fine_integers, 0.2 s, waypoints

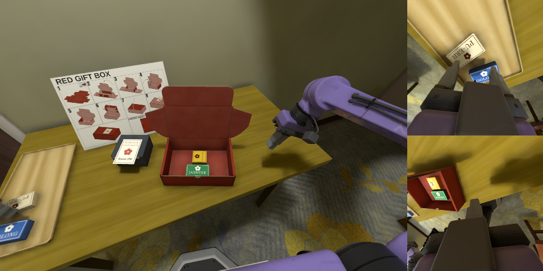R 423 -292 146, 5 34 -94, -16 -93 -34, 0. L 374 552 74, 1 -1 -100, -51 -86 1, 70. Base. Camera 128 -12 568, 66 -11 -75, -16 -99 0
42327,-29215,14602,-27812,2332,-290,0,37450,55244,7360,30170,-8339,183,7035,0,0,0

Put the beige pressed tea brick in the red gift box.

42333,-29218,14594,-27812,2332,-285,30,38482,55987,7147,29056,-11860,281,7035,3,0,-1
